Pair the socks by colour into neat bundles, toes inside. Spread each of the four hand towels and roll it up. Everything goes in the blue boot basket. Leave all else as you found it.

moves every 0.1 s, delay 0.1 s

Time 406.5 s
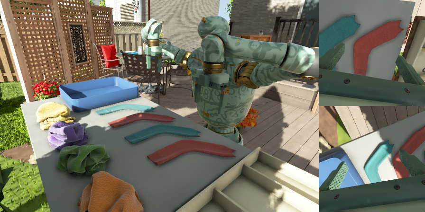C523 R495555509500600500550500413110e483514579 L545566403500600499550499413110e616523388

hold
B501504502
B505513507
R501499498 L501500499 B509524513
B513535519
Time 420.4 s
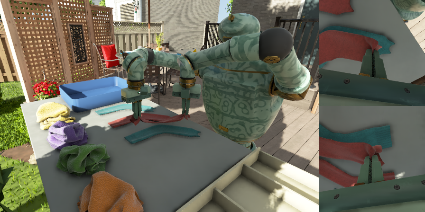C523 R477585424500600500422500437003e483533496 L526586434500600500596500470003e576510384

R479499529 L479499529
R479499528 L479499529500500500500
R479499528500499500500 L478499530
R480500529 L478499529500499501500
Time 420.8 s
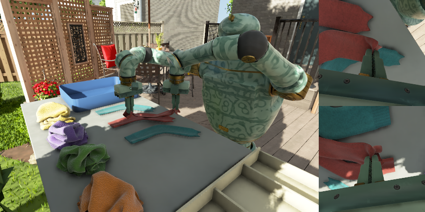C523 R468585436500600500423500436003e481532507 L517586447501600500596499471003e568513397

R480500529 L479500529
R480499527501500500500 L479500528e483518528
R482499524 L482500526e482527520
R484500521e499504515 L484500519e481546508
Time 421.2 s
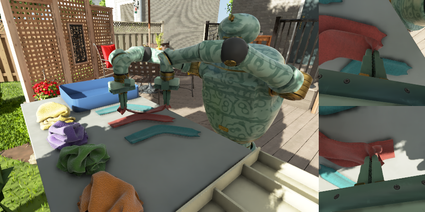C523 R459586448501600501423501436003e480533516 L508587459501600500596499471003e561521409

R488499518 L490499508500499501500e487540499
R493500510
hold
hold
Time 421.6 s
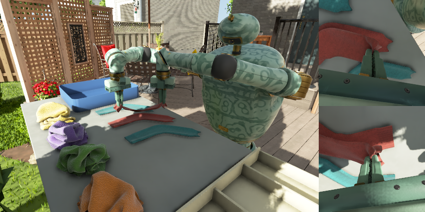C523 R455585452500600501423501436003e480534520 L506586462500600501596500472003e557531409

hold
hold
hold
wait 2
R501507499 L500507500
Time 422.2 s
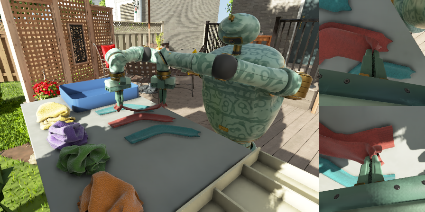C523 R455585452500600501423501436003e480534520 L506586462500600501596500472003e557531409

R501514497 L500515500
R501517496499500500500 L500518500
R502517496 L500516500e498514497
R502516497 L501516500e497517497
